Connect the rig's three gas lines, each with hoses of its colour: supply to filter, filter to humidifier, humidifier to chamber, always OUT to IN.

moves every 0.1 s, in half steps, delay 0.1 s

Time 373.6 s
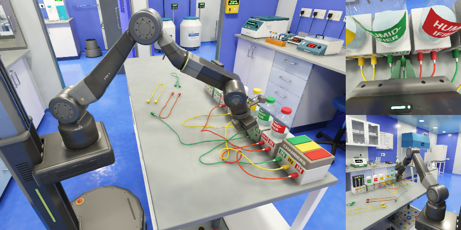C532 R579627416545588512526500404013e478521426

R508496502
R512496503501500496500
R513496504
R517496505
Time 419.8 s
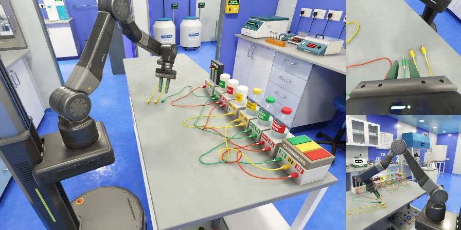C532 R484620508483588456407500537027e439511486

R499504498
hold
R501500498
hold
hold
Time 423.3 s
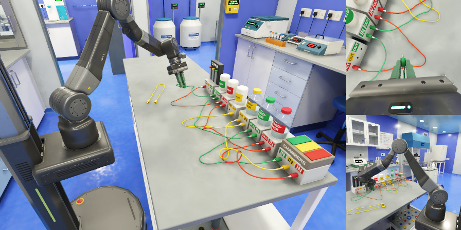C532 R515613514532588466428499430013e439510484

R565496518500422500500
R565498518500422500500
R565500518502422501500
R563506520502426501500
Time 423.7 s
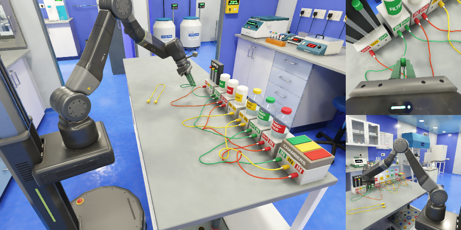C532 R530613519545588490480499402013e443509479

R559518519502432499500
R548532515501450498500
R535542510500472500500
R521534506500486500500
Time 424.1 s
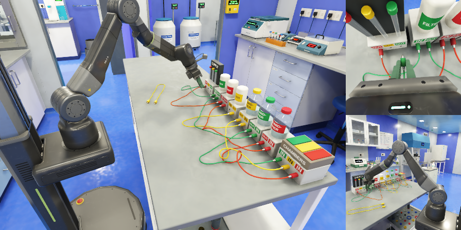C532 R542618523546588511523500403013e450512477

R510522501
R501510498
R498504499
hold
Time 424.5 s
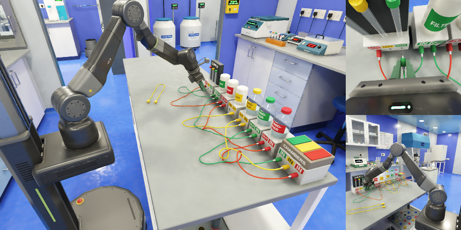C532 R544623523545588512527500404013e454516479

hold
hold
R510500501
R517504505
R520510503
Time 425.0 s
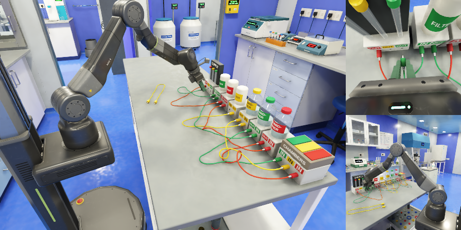C532 R545623524545588512527500404013e455516479

R516510502
R512510501
R508510500
R506508500
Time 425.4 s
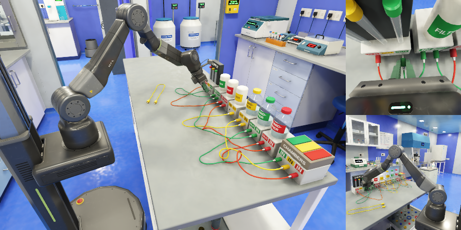C532 R549625525545588512526500404013e457520481

R506504500
R508500502501500498500
R510496503
R513496504501500496500
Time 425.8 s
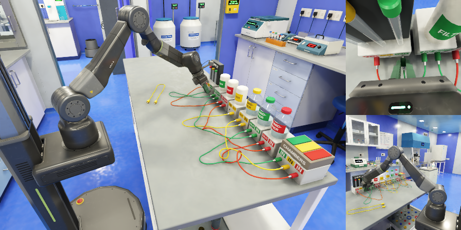C532 R550627525545588512526500404013e459521481

R518496503
R520498503504500495500
R524498505
R528498506502500492500
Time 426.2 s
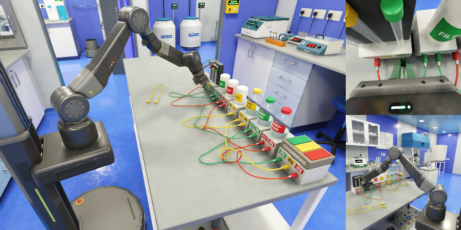C532 R551627525545588512526500404013e459522482

R531498507
R535496510503500490500
R539496511
R535496508
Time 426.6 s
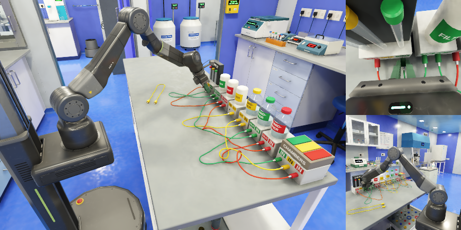C532 R552627526546588512526500403013e460523482

hold
hold
R514498502504500495500
R499500498502500499500
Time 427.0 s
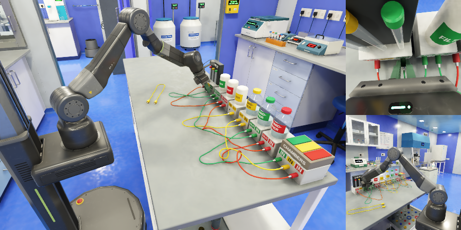C532 R552627526545588512526500404013e460524482

R495500496
R497500497500500500500
hold
hold
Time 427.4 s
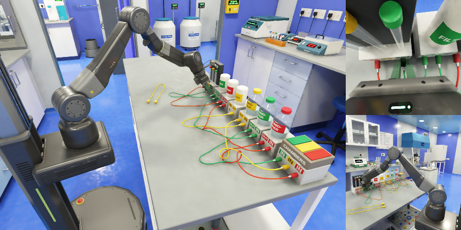C532 R552627526545588513526500404013e460522482

R497500495500500500513
hold
hold
hold
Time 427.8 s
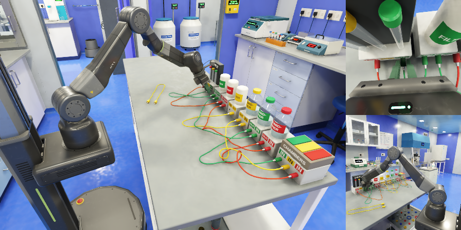C532 R552627526545588513526500404026e460522481

R496494499
R490476497
R479458494500504500500
R456448486500520500500
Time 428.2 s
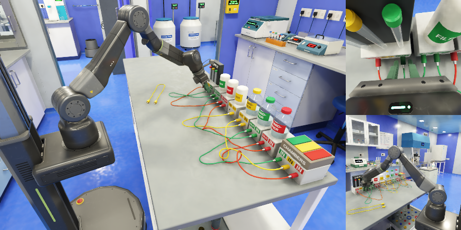C532 R551624525545588513526500403026e458521481

R436450478500538500500
R420466474500554500500
R411484471500568500500
R409496470500576500500
